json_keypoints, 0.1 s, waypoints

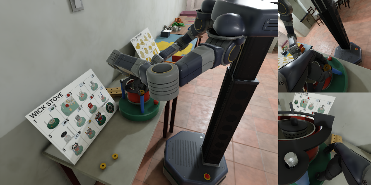R 457 -34 70, -2 45 -90, 99 15 6, 76, tips 18 0 124, 23 91 126, 7 91 125, -10 41 65, -22 39 58. L 406 162 209, 0 -1 -100, 74 68 0, 18, tips 26 -29 124, 24 -66 126, 5 -58 124, -10 -41 56, -22 -42 51. Base. Camera 264 828 700, 18 -78 -59, -98 -20 -4
{"right": {"points": [459.6, -87.4, 177.5, 410.0, -41.4, 67.4, 504.6, -26.5, 72.7], "thumb": [17.9, 0.4, 124.0], "index": [23.4, 91.2, 125.6], "middle": [7.2, 91.2, 124.7], "ring": [-9.8, 40.5, 64.9], "little": [-21.6, 38.8, 58.4]}, "left": {"points": [405.4, 162.7, 329.1, 419.7, 174.8, 209.1, 392.0, 149.3, 209.2], "thumb": [25.8, -29.3, 124.0], "index": [24.3, -66.0, 125.9], "middle": [5.1, -58.0, 123.9], "ring": [-9.8, -41.4, 56.2], "little": [-21.9, -41.7, 51.2]}, "base": [0.0, 0.0, 0.000]}

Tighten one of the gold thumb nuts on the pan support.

{"right": {"points": [457.2, -85.4, 170.0, 410.2, -39.5, 59.3, 502.3, -25.5, 65.3], "thumb": [15.1, 3.6, 124.6], "index": [23.3, 90.2, 125.6], "middle": [6.2, 91.0, 125.0], "ring": [-9.9, 40.6, 65.1], "little": [-21.3, 39.6, 57.0]}, "left": {"points": [404.7, 164.8, 328.4, 422.9, 181.0, 208.5, 387.0, 148.1, 208.4], "thumb": [21.8, -23.0, 123.9], "index": [24.1, -72.4, 125.9], "middle": [5.7, -67.8, 124.2], "ring": [-9.8, -40.8, 58.1], "little": [-21.2, -40.8, 51.9]}, "base": [0.3, -0.6, 0.001]}
